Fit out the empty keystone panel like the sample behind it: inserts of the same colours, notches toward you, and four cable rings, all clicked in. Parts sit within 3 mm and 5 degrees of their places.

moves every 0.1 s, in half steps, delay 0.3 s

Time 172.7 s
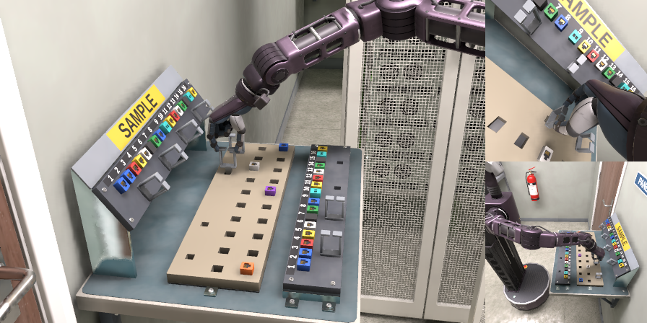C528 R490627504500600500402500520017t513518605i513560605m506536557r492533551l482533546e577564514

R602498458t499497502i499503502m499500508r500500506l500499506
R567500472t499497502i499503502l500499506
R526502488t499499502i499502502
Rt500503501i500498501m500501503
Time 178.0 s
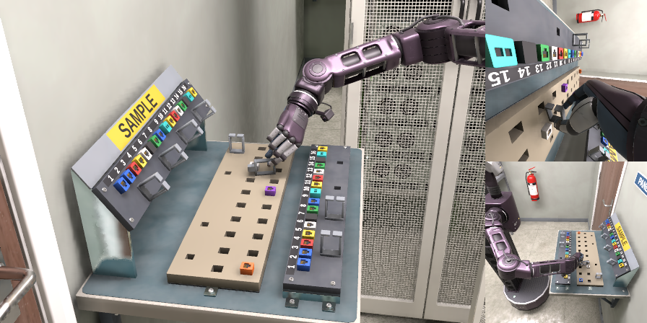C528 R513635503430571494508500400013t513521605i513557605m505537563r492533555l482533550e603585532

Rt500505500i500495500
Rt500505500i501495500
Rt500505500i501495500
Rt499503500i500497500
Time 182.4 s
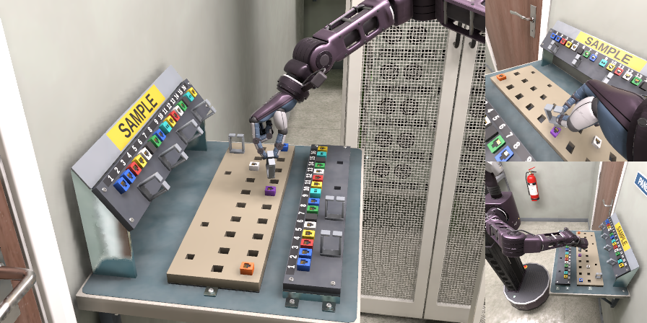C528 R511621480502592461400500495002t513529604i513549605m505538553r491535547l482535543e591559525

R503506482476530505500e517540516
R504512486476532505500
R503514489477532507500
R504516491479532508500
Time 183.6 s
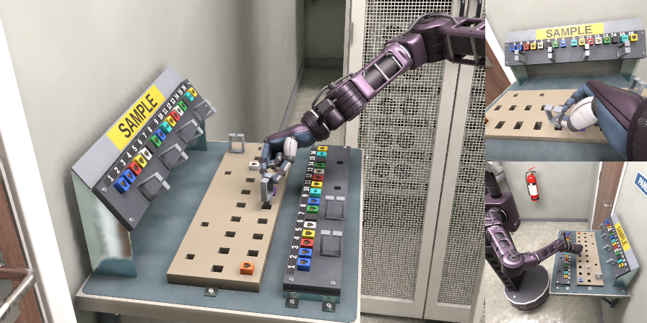C528 R512630474468570436410500544002t513529604i513549605m505538553r491535547l482535543e599583531

R499500498
R499502498496502501500
R499506498494506502500
R500508500
R501510498
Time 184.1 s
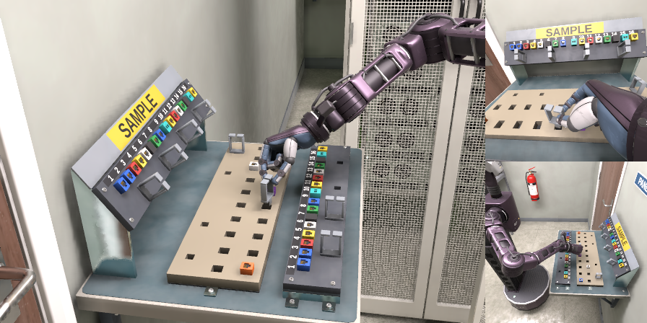C528 R511631474468570436410500544002t513529604i513549605m505538553r491535547l482535543e599584530

R501510498
R501510498
R499510498
R499510498
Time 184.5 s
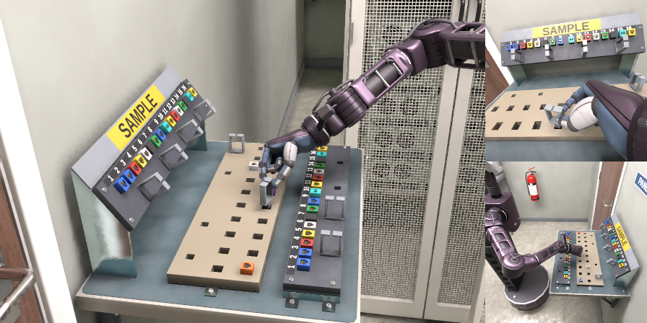C528 R511633474466569435412501547002t513529604i513549605m505538553r491535547l482535543e599586530

R501508498
hold
hold
Rt501510497i502490497r500501500
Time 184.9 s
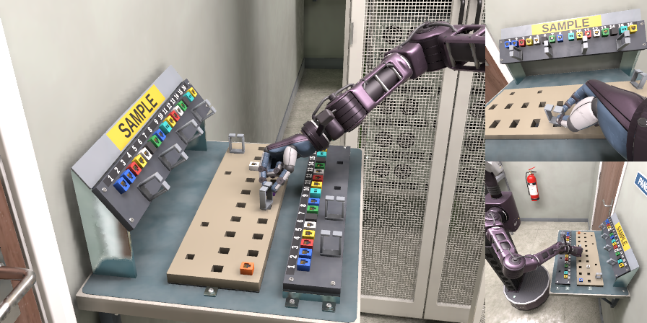C528 R511635474466569435412500547002t513529604i513549605m505538553r491535547l482535543e599588530

Rt501505499i501496499
Rt500499500i500501500r500499500
Rt500497500i499502500r500499500
Rt500495500i499504500
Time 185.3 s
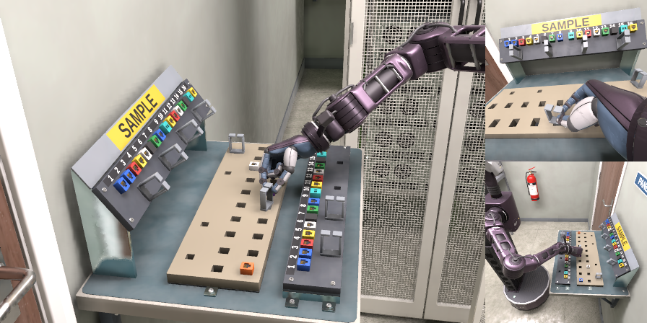C528 R511635474466569435412500547002t513529604i514549605m505538553r491535547l482535543e599588530

Rt500493500i500507500m500500502r500500502l500499501
Ri500506500m500499506r500499503l500498505
Rm500499504r500499506l500499504
Rm500499505
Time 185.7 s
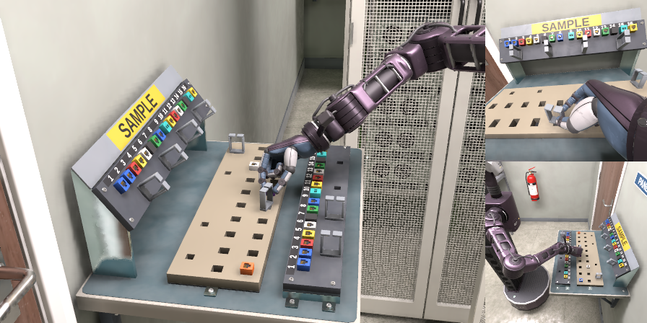C528 R511635474466569435412500547007t513526604i513553605m505538553r492534547l482535543e599588530

R502494501m500501503l500500501
R507488508m500500502r500500502l500500501
R511482516m500500502l500500501
R512478519r500500502l501500501e516476512
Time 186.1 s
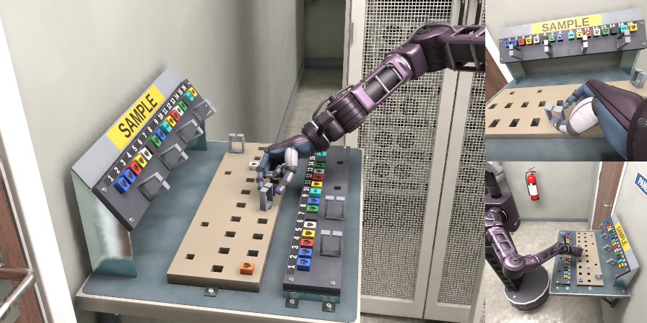C528 R511635474466569435412500547014t513521604i513558605m505537558r492533553l482534547e599588530

R508480512l501500501e511478509
Rm500500502e506490505
Rl500500501
R501500498
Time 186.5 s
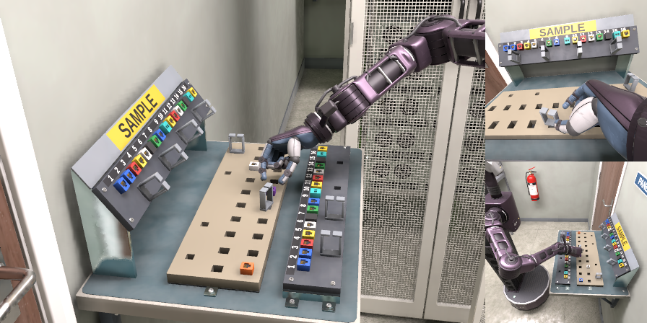C528 R513632478466568436412500547014t513521604i513558605m505537561r492533555l482533548e602585532

Rt500497500i500503500
R502492499t500491500i500509500
R501482498
R499482496504490499500
R496486495511474495500
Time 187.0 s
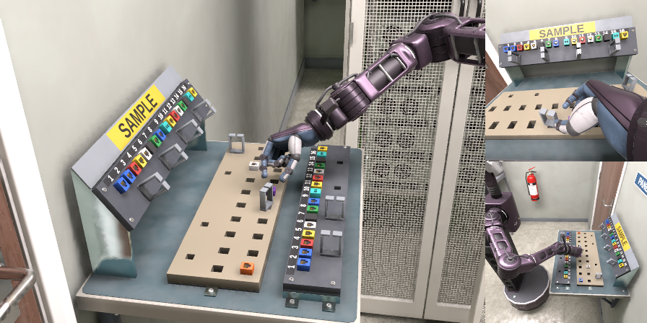C528 R513631478466569435412500547015t513520604i513558605m505537562r492533555l482533549e602584532

R496488495515466494500
R496490493517466493500
R496492493517468495500
R496494495514472498500
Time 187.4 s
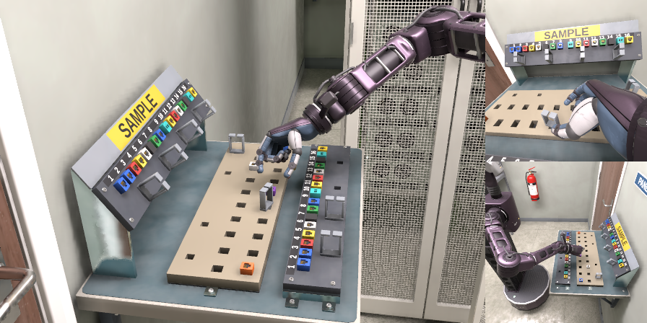C528 R513628478473571435408500539027t513512604i513567605m505537563r492533555l482533549e601578532

R497494497514476498500
R496496495516476499500
R500498492516468497500
R500496492516464499500
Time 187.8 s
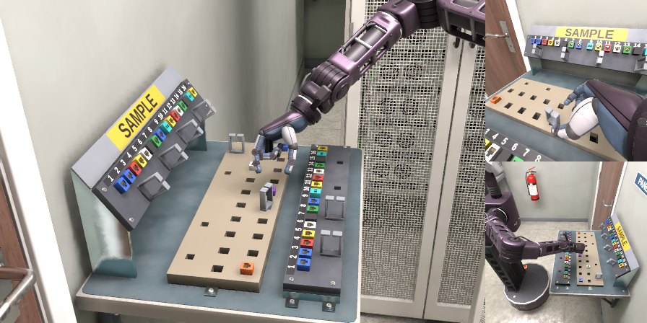C528 R513627477490579439401500516027t513512604i513567605m505537563r492533555l482533549e592561527

R499496490517464501500
R497496488520466503500
R497498488520466503500
R497498490518464505500
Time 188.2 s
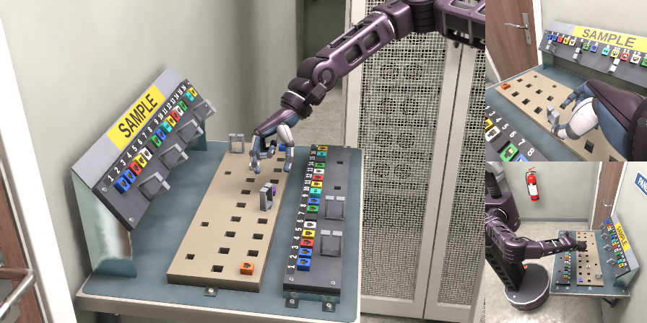C528 R512626477503585448400500496027t513512604i513567605m505537563r492533555l482533549e591566527

R499498490516464506500
R499496490517466508500e482500487
R499498488517466508500e481496485
R497498490515466508500
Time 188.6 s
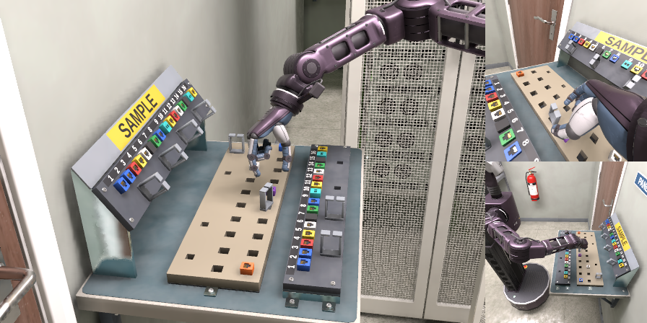C528 R512626475512592462404500470027t513512604i513567605m505537563r492533555l482533549e588570524

R499500490515466510500
R500500492515466510500
R500500492514464513500
R499500490512464513500
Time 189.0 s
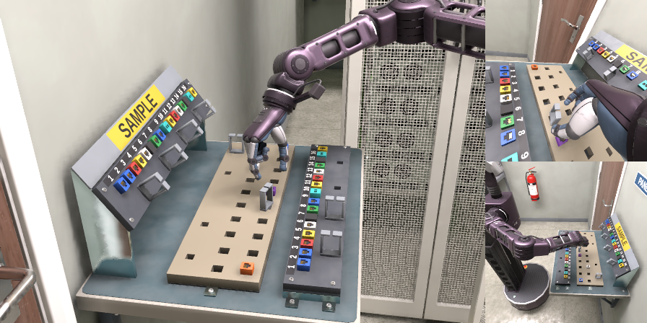C528 R511626474515596476415500447027t513512604i513567605m505537563r492533555l482533549e584570521

R501502489512466513500
R501502489512466513500
R502502491510466514500
R499504488508472512500
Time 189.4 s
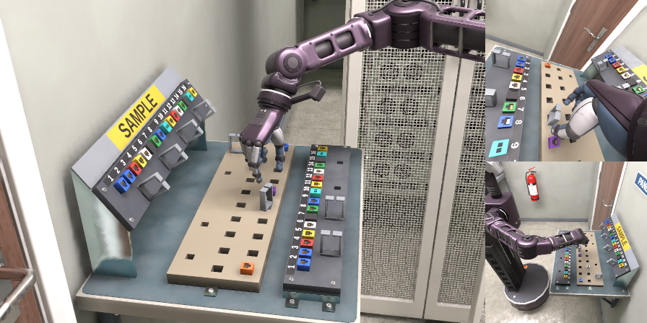C528 R511626473511599489431500427027t513512604i513567605m505537563r492533555l482533549e581572519

R495506483505478511500e489498491
R496504485504486507500e489496491
Re496498495
hold
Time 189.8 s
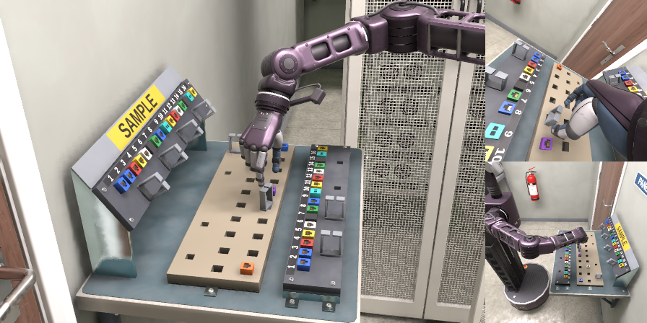C528 R510627472503600498450500413027t513512604i513567605m505537563r492533555l482533549e579574517

R502498499500500500500
hold
hold
R504506499500502500500
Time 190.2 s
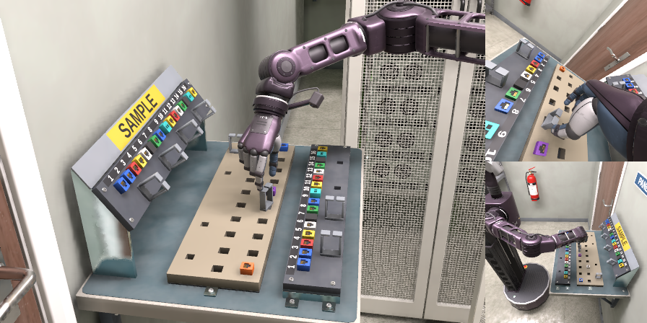C528 R509628470500600500456500410027t513512604i513567605m505537563r492533555l482533549e578573516

R504514501501504502500
R502520501501504502500
R502520499
R501516498
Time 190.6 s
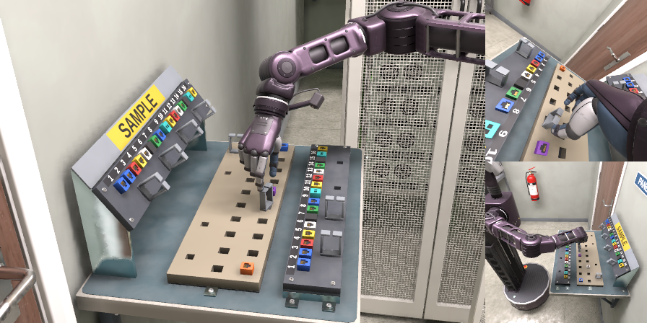C528 R509629470500600500455500411027t513512604i513567605m505537563r492533555l482533549e578573516

R501510498
R501506498
hold
hold
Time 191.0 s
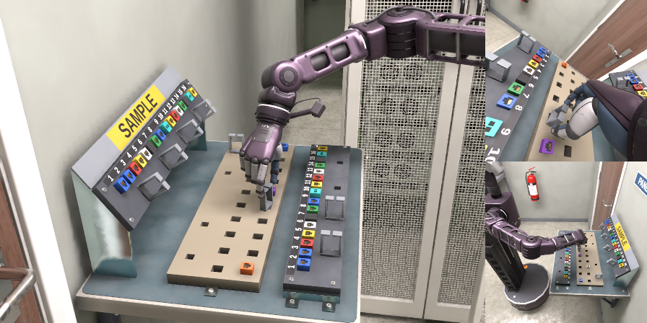C528 R510633471499600500454500411027t513512604i513567605m505537563r492533555l482533549e578575517

Rt500504500i500497500l500499501
Rt500506500i500495500
hold
Rt500504500i500495500
Rt500504500i500495500
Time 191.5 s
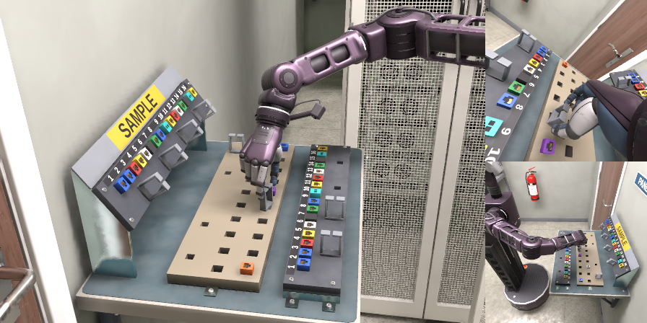C528 R510634471499600500454500411025t513514604i513565605m505537563r492533555l482533550e578576516

Rt500501500i499500500
Rt500503499i500496499m500500499
Rt500508498i501491498m500500497r500501498l501501498
R501498498t501511497i502487497r500500497
R501490498m500500497
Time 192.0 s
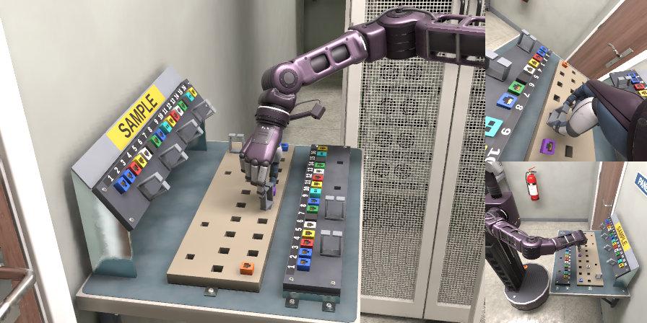C528 R510634470499600500454500411019t513518605i513562606m505537563r492533555l482532550e578576516

R501480498t500511498m500500497r500500498l501500498
R501464498500504500500r500500498
R504452499500510500500m500500497r500500498l500500498
R511452501500520500500t501511498r500500498l500500498
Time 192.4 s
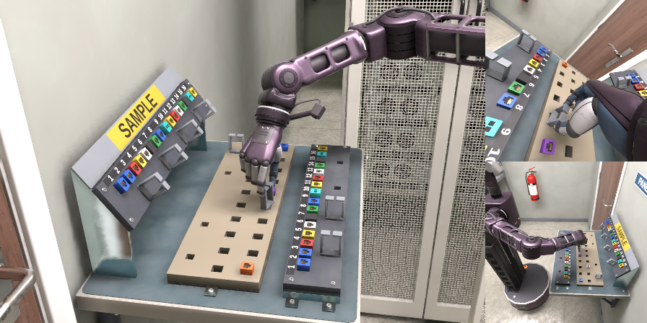C528 R509633470499600500454500411018t513519604i513561605m505537560r492533553l482533548e578576516

R522462504500530500500
R531476508500536500500m500500498r500500498l500500498e535460527
R538488510499538498500e539458526
R541496511499540498500e541464526
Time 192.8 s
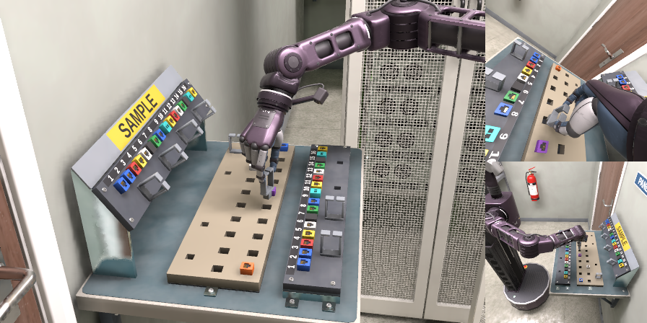C528 R510625471499600500447500415018t512519604i513560605m505537556r492533551l482533546e580571519

R541498511500540500500m500501498r500501499l500501499
R543498511500540500500
R543498511499540498500
R543498513499540498500
